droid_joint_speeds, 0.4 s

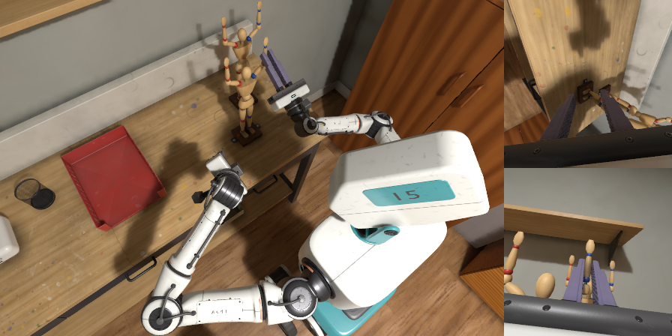R joints 70 31 -67 108 -39 -66 85, 646 -117 384, 87 0 50, 1 -100 -1, 14. L joints 100 62 -69 128 84 -75 -20, 478 161 224, 62 -34 -71, 78 14 61, 50. Torso joints 318. Base. Camera 77 372 1040, 37 -29 -88, -59 -81 2

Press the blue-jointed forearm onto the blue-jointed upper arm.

[-0.10, -0.02, -0.03, -0.03, -0.13, 0.00, 0.07, 0.99, -0.01, 0.00, 0.00, -0.01, 0.00, 0.00, -0.01, 0.61, 0.000, 0.000, 0.000, 0.000]
